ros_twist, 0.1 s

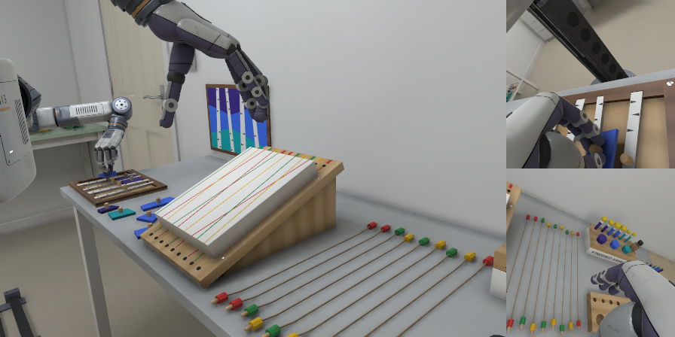R 490 -388 331, 0 0 -100, 100 0 0, 96, tips 15 -12 123, 21 106 124, 4 106 125, -13 107 122, -28 104 102. L 227 511 57, 0 -2 -100, 52 85 -2, 5, tips 15 -36 124, 24 -55 125, 7 -57 125, -10 -40 64, -21 -39 57. Base. Camera 423 -898 397, 21 94 -27, 97 -24 -5

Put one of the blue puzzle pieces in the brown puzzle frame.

right_twist: {linear: {x: 0.000, y: 0.000, z: 0.000}, angular: {x: 0.00, y: 0.00, z: 0.00}}
right_gripper: {position: 0.096}
right_thumb: {thumb_x: 0.000, thumb_y: 0.000, thumb_z: 0.000}
right_index: {index_x: 0.000, index_y: 0.000, index_z: 0.000}
right_middle: {middle_x: 0.000, middle_y: 0.000, middle_z: 0.000}
right_ring: {ring_x: 0.000, ring_y: 0.000, ring_z: 0.000}
right_little: {little_x: 0.000, little_y: 0.000, little_z: 0.000}
left_twist: {linear: {x: -0.003, y: 0.002, z: -0.040}, angular: {x: -0.19, y: 0.11, z: -0.01}}
left_gripper: {position: 0.000}
left_thumb: {thumb_x: 0.000, thumb_y: 0.000, thumb_z: 0.000}
left_index: {index_x: 0.000, index_y: 0.000, index_z: 0.000}
left_middle: {middle_x: 0.000, middle_y: 0.000, middle_z: 0.000}
left_ring: {ring_x: 0.000, ring_y: 0.000, ring_z: 0.000}
left_little: {little_x: 0.000, little_y: 0.000, little_z: 0.000}
cmd_vel: {linear: {x: 0.000, y: 0.000}, angular: {z: 0.00}}
